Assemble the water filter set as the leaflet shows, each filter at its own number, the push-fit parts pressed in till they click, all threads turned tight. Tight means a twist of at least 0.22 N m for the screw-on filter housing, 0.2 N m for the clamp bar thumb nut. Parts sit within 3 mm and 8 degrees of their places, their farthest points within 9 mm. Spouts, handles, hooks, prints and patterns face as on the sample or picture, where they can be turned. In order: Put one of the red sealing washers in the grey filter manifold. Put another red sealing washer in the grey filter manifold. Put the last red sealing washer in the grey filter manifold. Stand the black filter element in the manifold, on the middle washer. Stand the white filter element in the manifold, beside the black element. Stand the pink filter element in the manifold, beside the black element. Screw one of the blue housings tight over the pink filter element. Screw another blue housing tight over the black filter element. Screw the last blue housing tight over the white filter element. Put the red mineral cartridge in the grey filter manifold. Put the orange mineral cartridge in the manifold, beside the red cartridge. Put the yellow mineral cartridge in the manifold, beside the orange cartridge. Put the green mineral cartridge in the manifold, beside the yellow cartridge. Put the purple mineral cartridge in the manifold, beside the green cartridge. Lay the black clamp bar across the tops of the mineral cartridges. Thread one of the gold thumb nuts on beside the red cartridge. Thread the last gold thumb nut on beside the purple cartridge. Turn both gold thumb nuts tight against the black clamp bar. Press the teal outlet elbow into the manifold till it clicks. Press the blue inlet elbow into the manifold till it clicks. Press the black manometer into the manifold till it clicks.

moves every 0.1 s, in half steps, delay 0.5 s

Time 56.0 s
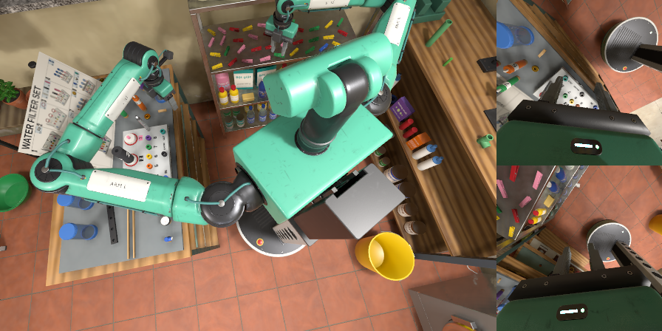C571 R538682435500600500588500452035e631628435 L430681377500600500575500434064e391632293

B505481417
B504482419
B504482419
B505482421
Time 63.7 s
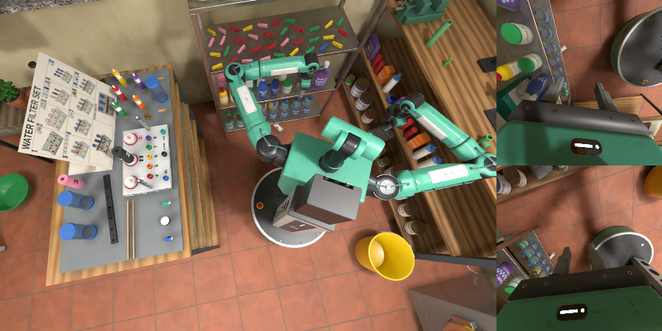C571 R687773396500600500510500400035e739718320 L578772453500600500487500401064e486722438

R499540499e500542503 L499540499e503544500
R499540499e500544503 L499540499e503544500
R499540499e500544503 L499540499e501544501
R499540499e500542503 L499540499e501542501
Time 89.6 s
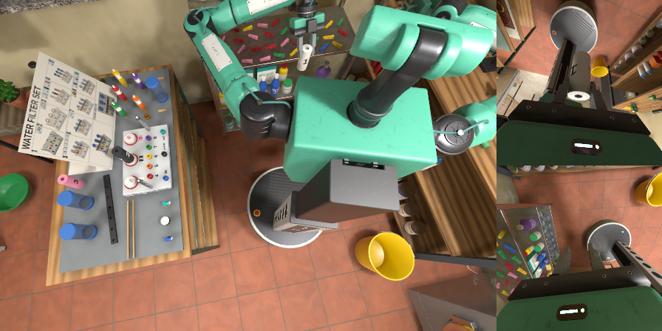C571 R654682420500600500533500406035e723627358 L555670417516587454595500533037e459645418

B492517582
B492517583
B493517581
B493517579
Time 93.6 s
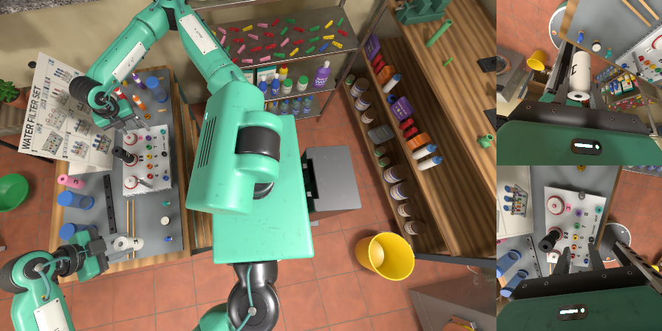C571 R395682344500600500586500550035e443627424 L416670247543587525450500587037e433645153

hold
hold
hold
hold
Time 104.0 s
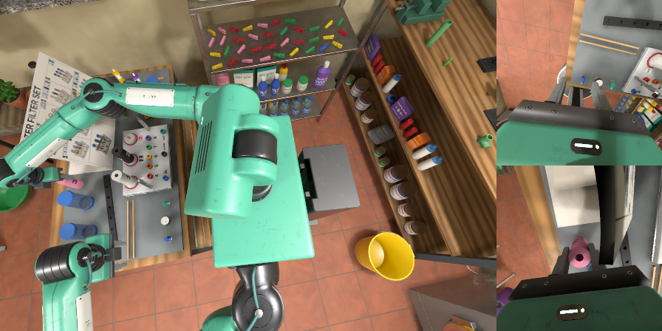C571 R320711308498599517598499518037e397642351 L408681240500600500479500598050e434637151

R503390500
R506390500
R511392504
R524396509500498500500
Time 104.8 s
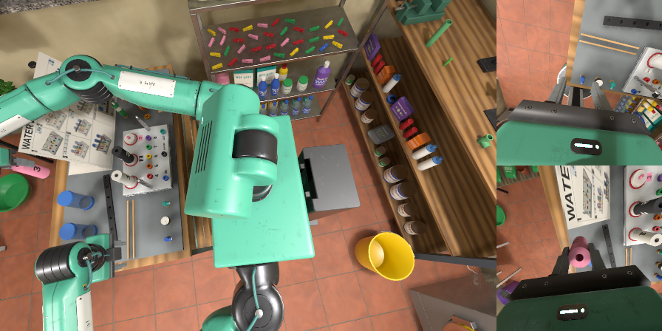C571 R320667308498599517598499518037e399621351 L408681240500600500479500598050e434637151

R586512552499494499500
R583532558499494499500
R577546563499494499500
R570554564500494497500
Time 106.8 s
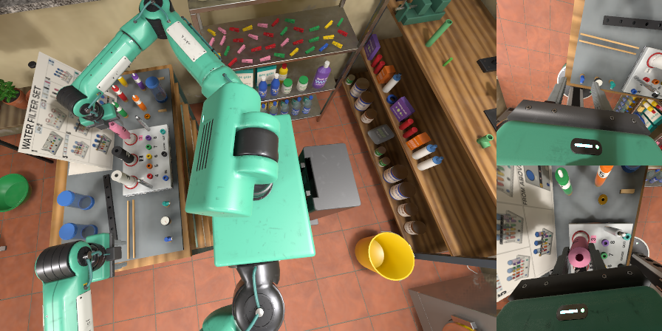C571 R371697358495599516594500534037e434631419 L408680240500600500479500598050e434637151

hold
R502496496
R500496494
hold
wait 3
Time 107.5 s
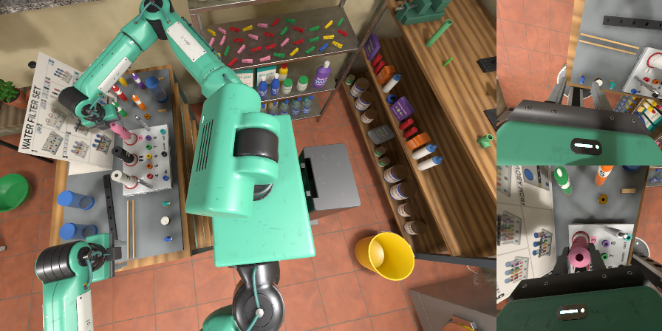C571 R371697358495599516594500534037e434631419 L408680240500600500479500598050e434637151

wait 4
R504498499
hold
hold
hold
R504504502
R504512502500500497500
R506516500
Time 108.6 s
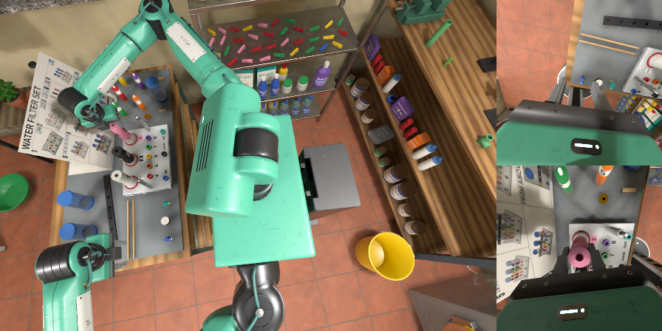C571 R371697358495599516594500534037e434631418 L408681240500600500479500598050e434637151

R504516499
R503518497
R504520499
R504512499500498500500
hold
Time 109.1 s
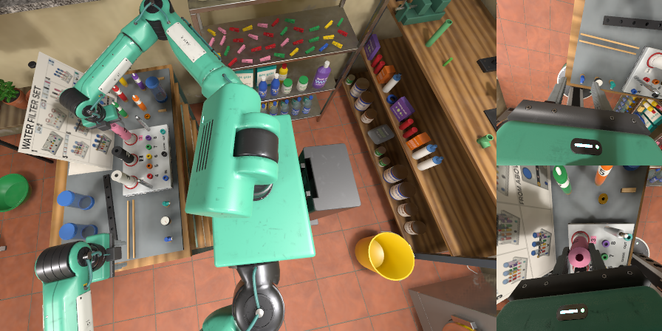C571 R371699358496599516594498534037e434632418 L408680240500600500479500598050e434637151

hold
R501498499500500500500
hold
hold
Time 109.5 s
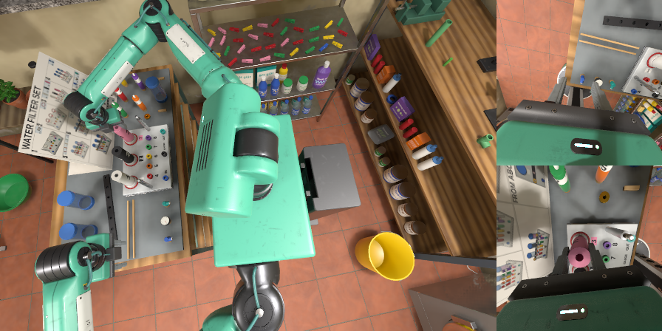C571 R371703358495599516594499534037e433633418 L408681240500600500479500598050e434637151

hold
R503498500500500500513
hold
hold
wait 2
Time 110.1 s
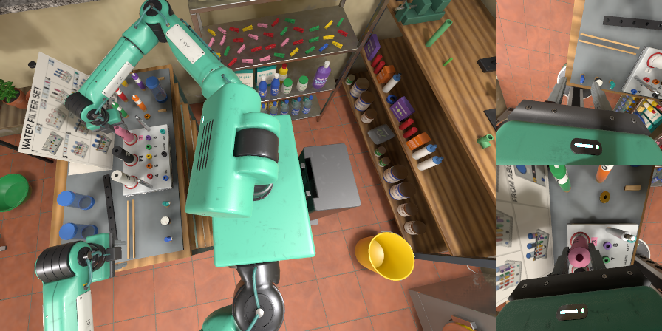C571 R371703358495599516594499534037e433633418 L408681240500600500479500598050e434637151

R503486497
R503472497
R505456503
R506448510499496499500
R511450525497488500500
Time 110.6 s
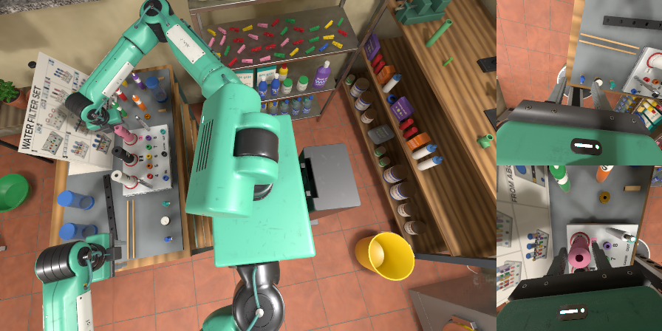C571 R371703358495599516594499534050e433633418 L408680240500600500479500598050e434637151

R520460541496482498500
R529468563496474498500
R535476579496466496525
R540484587496462496500
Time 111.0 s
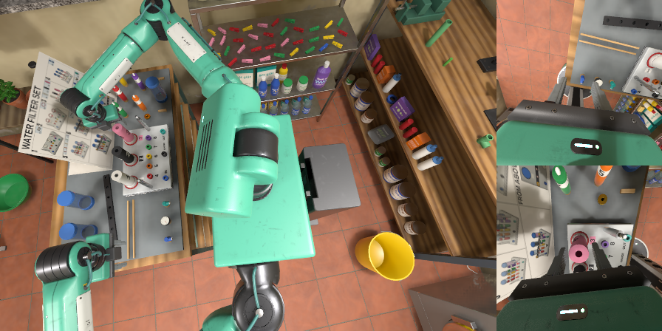C571 R372695359495599515593499535050e435631420 L408681240500600500479500598050e434637151

R540488587495460497500
R540494587495460494500
R543498590495460494500
R541502589496462493500
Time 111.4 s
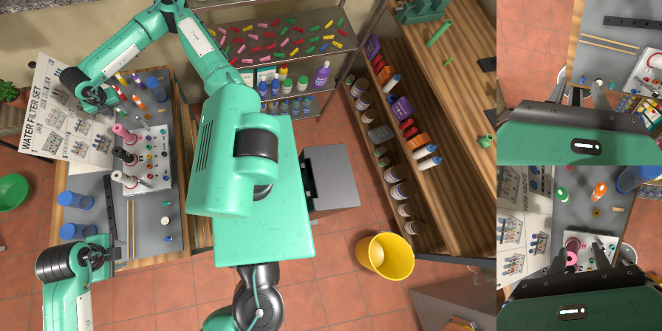C571 R377689372494599511585499553060e448632428 L408680240500600500479500598050e434637151

R541506589496462493500
R539514583498462494500
R536522577498466494500
R529526557499474496500
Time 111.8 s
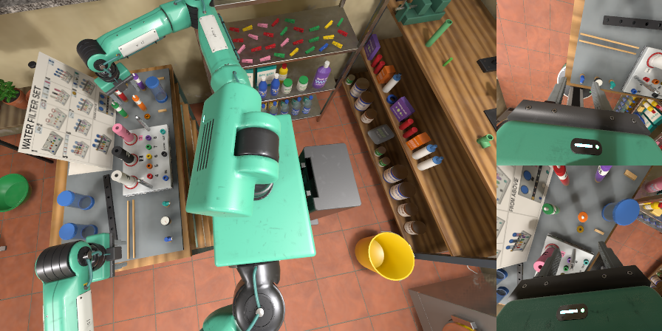C571 R386688391495600504565500576075e467637437 L408680240500600500479500598050e434637151

R520530538500482497500
R512528519500490497500
R507520507
R503510500
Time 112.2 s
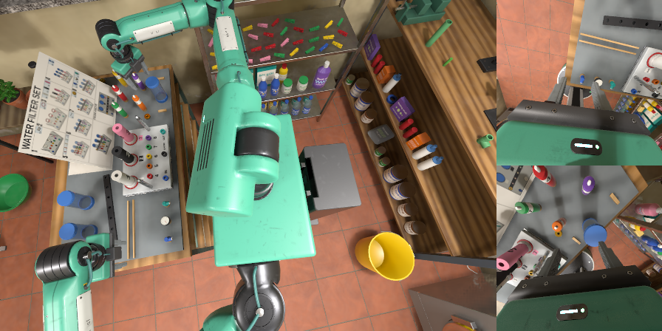C571 R394691410499600500542500591075e482641440 L408680240500600500479500598050e434637151

R501502499501500501500
hold
hold
R502522496
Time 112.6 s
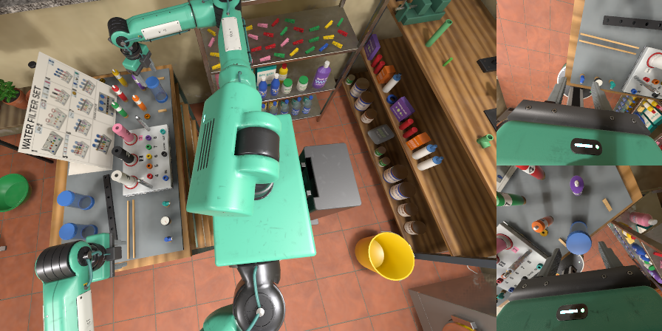C571 R397697415501600499534500594075e485643441 L408680240500600500479500598050e434637151

R500548494
R500558494
R500554497
R501538499
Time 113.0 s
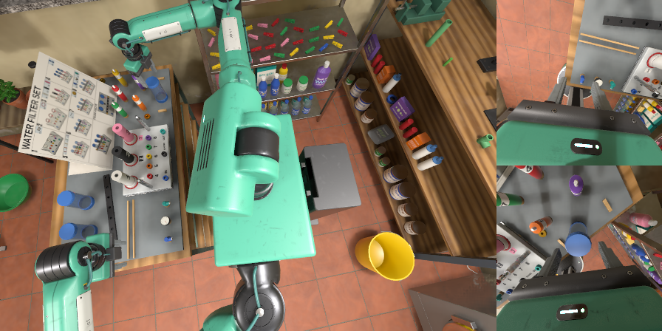C571 R396698416500600500534500594075e485643441 L408680240500600500479500598050e434637151

R503524497
R503510497
R503502497
hold
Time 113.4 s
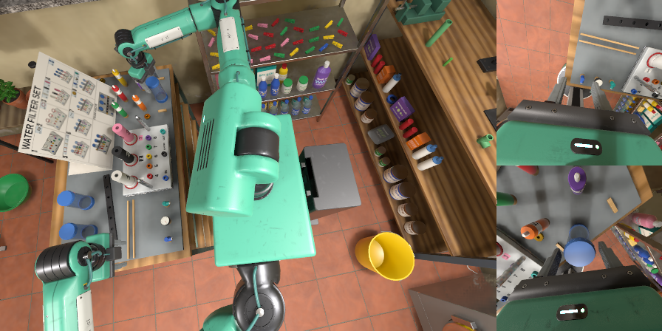C571 R396710415501600500534500594075e484643441 L408681240500600500479500598050e434637151

R503498497500500500472
hold
hold
R501496499
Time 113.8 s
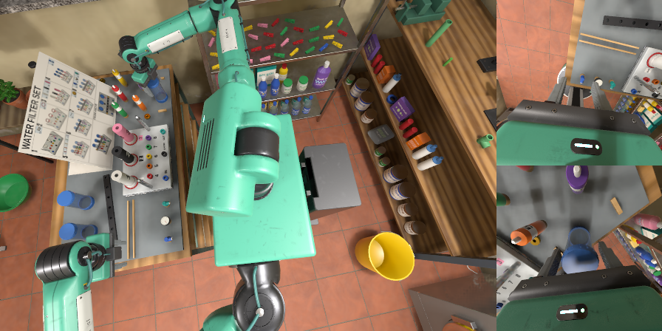C571 R396713415500600500534500594075e484643440 L408680240500600500479500598050e434637151

R501494499
R501476499
R502454496500498500500
R498430489500496500500
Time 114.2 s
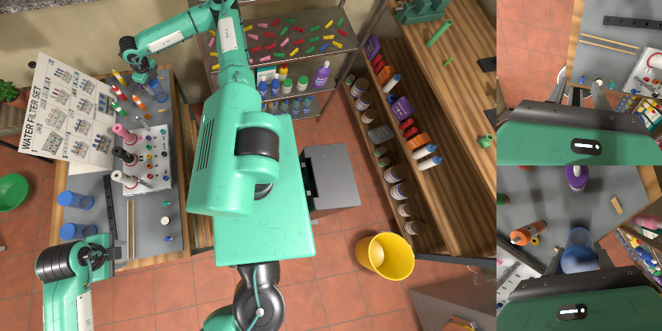C571 R396713415500600500534500594056e484643440 L408680240500600500479500598050e434637151

R494412481500496500500
R489408467500492500500
R485410452500486500500
R478418439500482500500
R472428429500478500500
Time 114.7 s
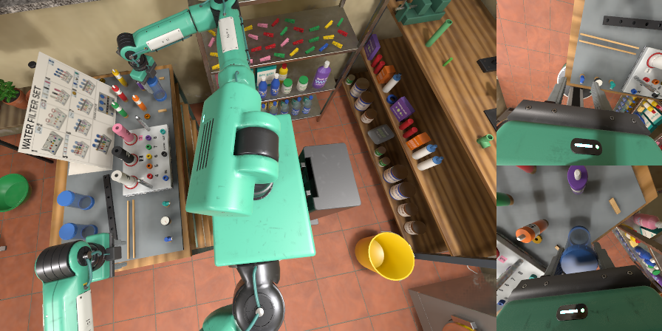C571 R396709415501600500533500594056e484643441 L408680240500600500479500598050e434637151

R469440420500476500500
R468448413500474500500e428458476
R469458410500472500500e428452473
R467462409500472500500e427458469
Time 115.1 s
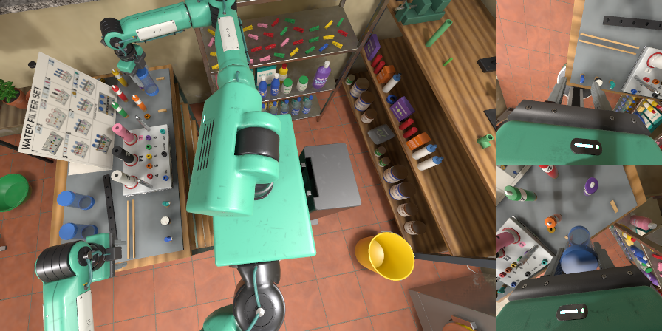C571 R393688407500600500525500597056e477640439 L408680240500600500479500598050e434637151

R466474407500470500500
R463480404499470501500
R466492407499472501500
R470502412500474500500
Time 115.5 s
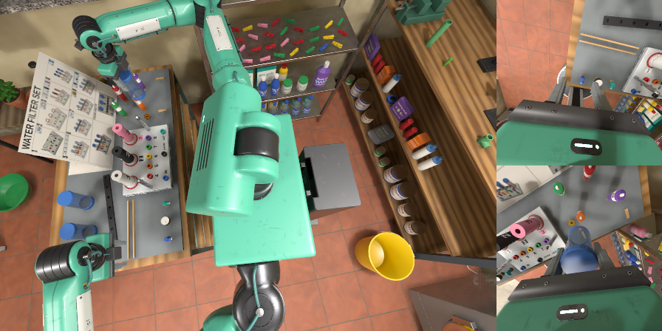C571 R385676390500600500507500600056e463633435 L408680240500600500479500598050e434637151

R476514431500478500500
R483520451499484501500
R492520473499492501500
R499516490
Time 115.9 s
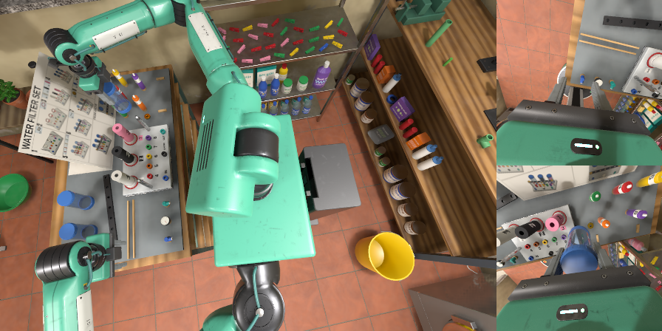C571 R378671373500600500487500599056e450628429 L408681240500600500479500598050e434637151

R503508497500498500500
hold
R503496497500500500500
hold
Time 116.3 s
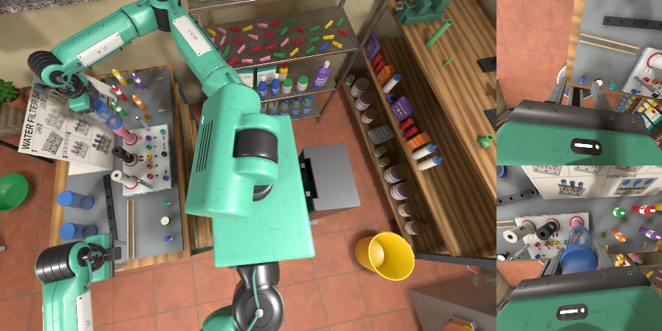C571 R372674357501600500471500596056e439626421 L408681240500600500479500598050e434637151

hold
hold
hold
hold
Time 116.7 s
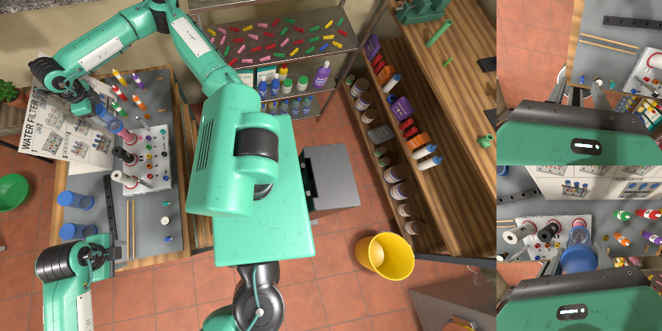C571 R372676356501600500469500595056e438627421 L408680240500600500479500598050e434637151

R501502499
R500510500e499496499
R501538501
R503566500
R504582499
R503580497499500501500
R503562497
R504540499
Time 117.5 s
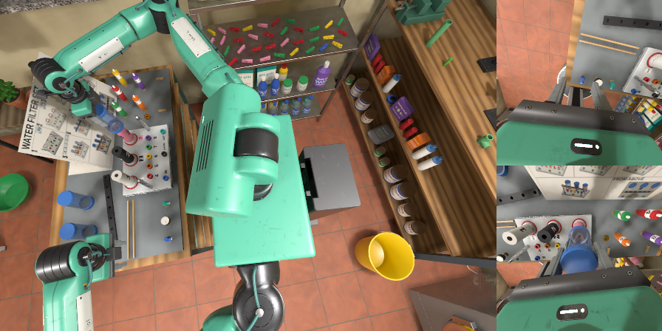C571 R372678356501600500469500595056e438627421 L408681240500600500479500598050e434637151

R504524499
R503518497
R503516497
R503514500e492500494
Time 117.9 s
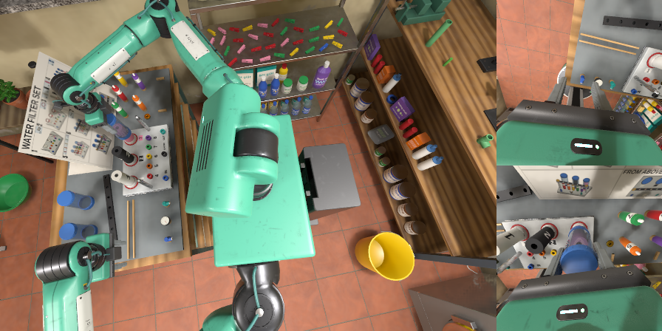C571 R372696356501600499470501595056e437633421 L408681240500600500479500598050e434637151

R503506500
R504500496500506500500
R504500496500544500500
R506500498500584500500
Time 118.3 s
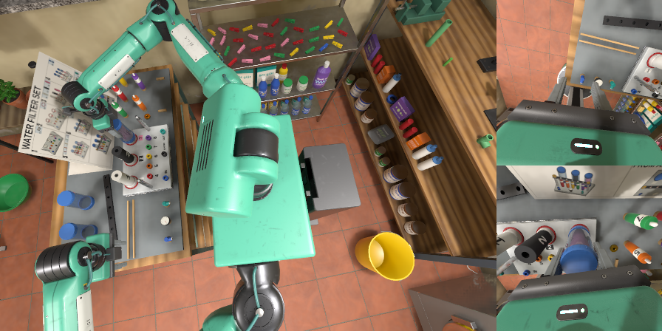C571 R372701356500600499470501595056e437635421 L408680240500600500479500598050e434637151

R506500498500600500500e497496497
R506500498500606500500
R506500498500606500500
R506500498500606500500
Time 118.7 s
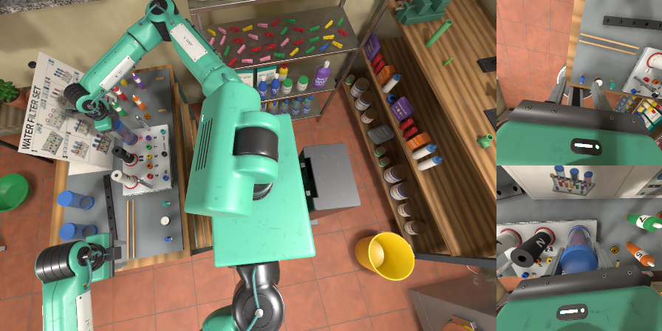C571 R371703356500600499471501596056e437635421 L408681240500600500479500598050e434637151

R506500498499606499500e492498494
R506500498499606499500
R506500498499606499500
R506500498499606499500e497496497
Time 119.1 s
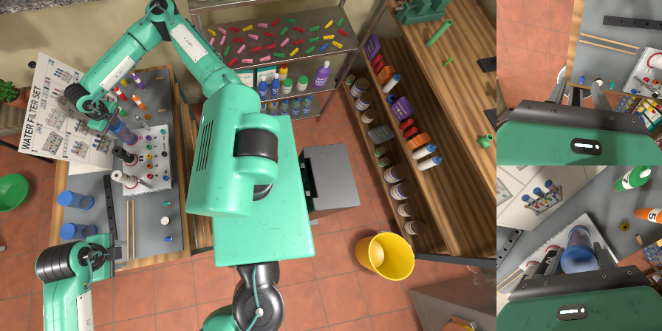C571 R371703356500600499539501592056e437635421 L408681240500600500479500598050e434637151

R506500498499606499500
R506500498499606499500
R506500495499604499500
R506500495499606499500e492500494
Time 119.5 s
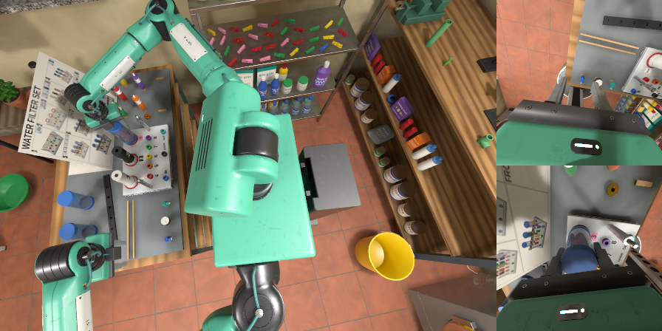C571 R371703357500600499593500538056e437634421 L408680240500600500479500598050e434636151

R506500495499606499500e493498495
R506500495499606499500e493498495
R504500496499606499500e497496497
R504500496499608499500
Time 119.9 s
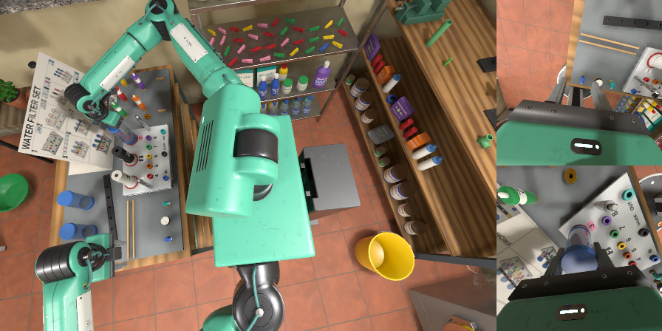C571 R372704357500600500588500452056e437634421 L408680240500600500479500598050e434637151

R504500496499606501500
R504500496499606501500
R504500496499606501500e493500495
R504500496499606501500
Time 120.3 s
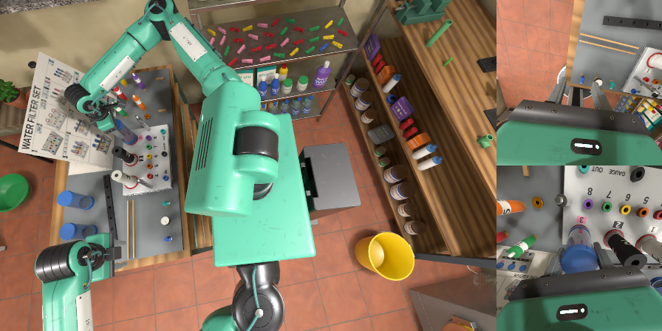C571 R372704357500600500538500407056e436633421 L408680240500600500479500598050e434636151

R504500496499606501500
R504500496499608501500e496498496
R504500496499608501500
R504500496500604500500
